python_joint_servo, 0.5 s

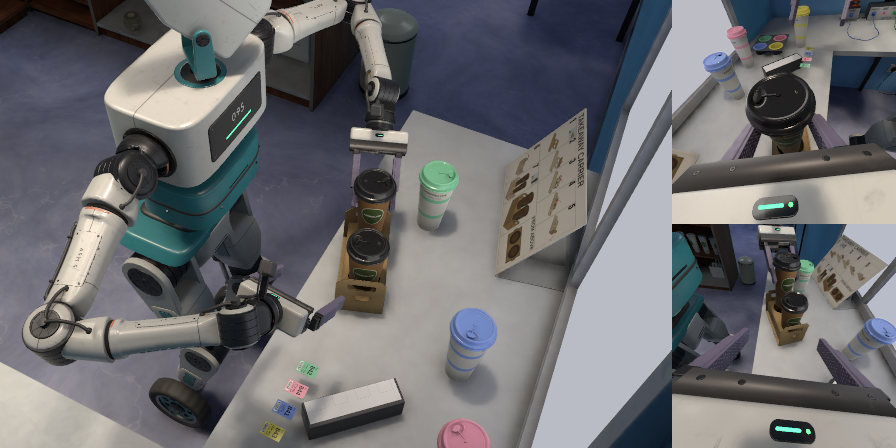R joints 39 76 -34 110 -52 69 -62, 411 -208 249, 8 81 -58, 99 -10 0, 128. L joints 83 70 -96 125 -76 29 -28, 428 92 200, 28 -77 -57, -94 -34 0, 74. Torso joints 386. Base. Camera 722 -887 1334, -23 60 -77, 91 42 5
right.servo_j([0.679, 1.323, -0.591, 1.921, -0.906, 1.207, -1.074])
right.gripper.move(0.128)
left.servo_j([1.455, 1.222, -1.668, 2.190, -1.321, 0.513, -0.494])
left.gripper.move(0.074)
torso.move(0.386)
base.move(0.000, 0.000, 0.000)

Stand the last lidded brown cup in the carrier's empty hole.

left.servo_j([1.386, 1.198, -1.694, 2.159, -1.355, 0.453, -0.534])
left.gripper.move(0.073)
